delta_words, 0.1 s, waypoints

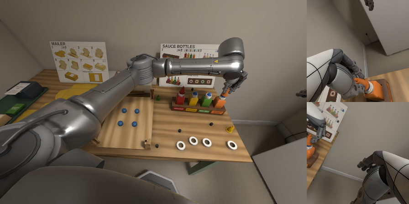R 571 284 233, 0 100 0, 33 0 94, 104, tips 9 -10 133, 25 112 135, 6 113 135, -11 113 131. L 390 367 403, 0 100 1, -96 0 -29, 12, tips 16 -35 134, 26 -61 136, 7 -64 136, -11 -47 60. Base. Camera 531, 0 75 66, 100 0 0

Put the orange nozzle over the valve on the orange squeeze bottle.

R right 1 down 1 away 1 tipaway 0m500500500 L down 12 tipaway 0 close 12t502488497i498509497m500503499r500500500 B500499500
